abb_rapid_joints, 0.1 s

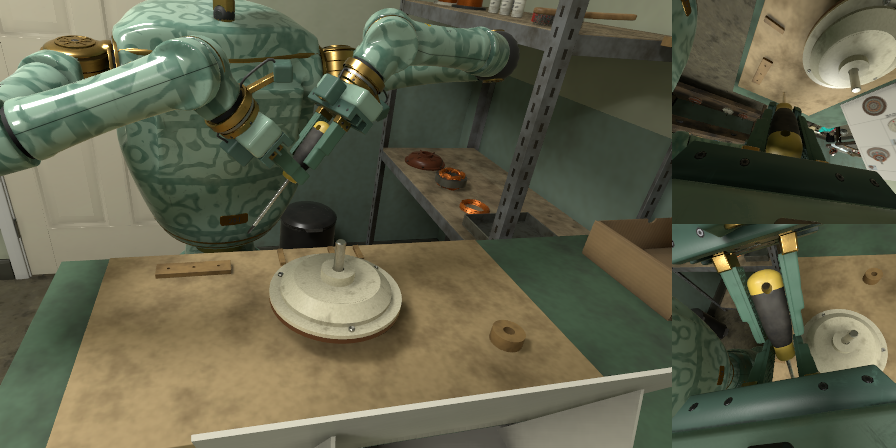R joints 94 31 -67 118 -100 79 -35, 405 34 206, -11 69 -71, 99 15 -1, 26. L joints 123 50 -89 130 129 -64 16, 403 54 229, 9 -62 -78, 99 14 -1, 33. Torso joints 227. Base. Camera 997 -196 471, -77 41 -48, 42 90 9
T_ROB_R: MoveAbsJ [94.5,30.6,-66.6,118.0,-100.1,78.6,-34.6], vmax, fine, tool0;
T_ROB_R: g_MoveTo 26.3;
T_ROB_L: MoveAbsJ [122.9,50.0,-89.2,129.9,128.6,-64.4,16.3], vmax, fine, tool0;
T_ROB_L: g_MoveTo 32.7;
Set_torso [227.1];
Set_base [0.0,0.0,0.0];

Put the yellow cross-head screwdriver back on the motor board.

T_ROB_R: MoveAbsJ [94.5,30.6,-66.7,118.1,-100.3,78.6,-34.5], vmax, fine, tool0;
T_ROB_R: g_MoveTo 16.6;
T_ROB_L: MoveAbsJ [122.9,49.9,-89.1,129.7,128.8,-64.5,16.2], vmax, fine, tool0;
T_ROB_L: g_MoveTo 51.7;
